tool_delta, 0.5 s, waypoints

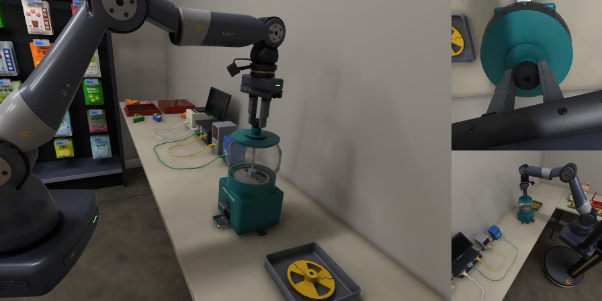R 98 196 692, -1 100 0, -61 -1 79, 31. Camera 518, 2 39 92, 100 -5 0

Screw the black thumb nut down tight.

R500500500500500382511
